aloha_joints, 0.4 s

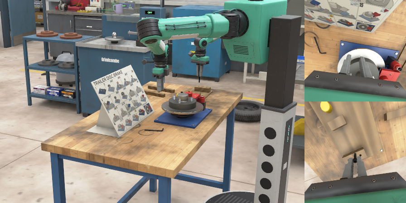R joints 84 48 -113 107 77 -65 -27, 524 -243 125, 0 1 -100, 100 -1 0, 11. L joints 91 63 -120 125 73 -66 -101, 430 300 166, 0 0 -100, 24 -97 0, 24. Torso joints 837. Base. Camera -921 2082 806, 59 -75 -30, -78 -62 0
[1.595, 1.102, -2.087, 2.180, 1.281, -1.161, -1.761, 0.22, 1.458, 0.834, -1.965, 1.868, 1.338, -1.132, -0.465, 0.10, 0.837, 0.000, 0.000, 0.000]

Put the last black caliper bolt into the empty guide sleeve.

[1.594, 1.102, -2.087, 2.180, 1.280, -1.160, -1.760, 0.22, 1.512, 0.741, -2.003, 2.008, 1.313, -1.157, -0.774, 0.00, 0.837, 0.000, 0.000, 0.000]
